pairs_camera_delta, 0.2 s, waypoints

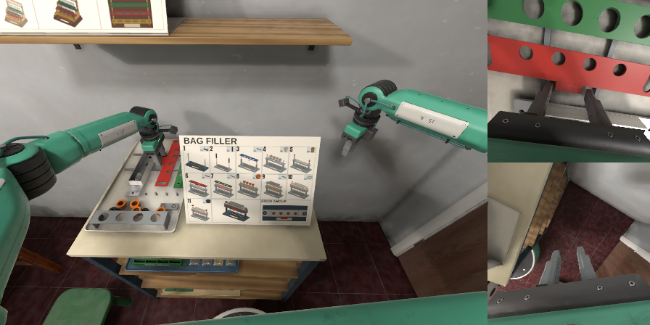R 370 -43 693, 0 69 73, 80 -44 41, 27. L -360 -17 850, 0 69 72, -2 72 -69, 54. Base. Camera 628, 0 -69 -72

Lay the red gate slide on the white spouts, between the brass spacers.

R: position x=+0 y=+0 z=+0 | L: position x=+0 y=+1 z=+2 rotation rx=+0.1 ry=+0.0 rz=+0.0 | base forward=+0 left=+0 turn_left=+0.0
